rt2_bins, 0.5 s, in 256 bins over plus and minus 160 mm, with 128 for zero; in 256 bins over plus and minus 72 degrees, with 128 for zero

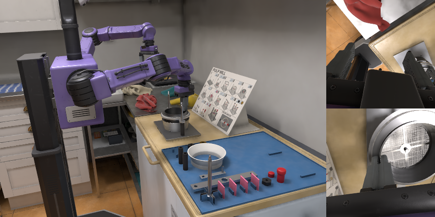R 560 61 109, -2 0 -100, -98 -22 2, 4. L 470 381 292, 0 0 -100, 71 -71 0, 94. Base. Camera 64 -1195 567, 27 91 -32, 95 -30 -5

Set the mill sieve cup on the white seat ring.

0 128 128 127 128 128 128 212 128 128 128 128 128 128 0 128 128 128
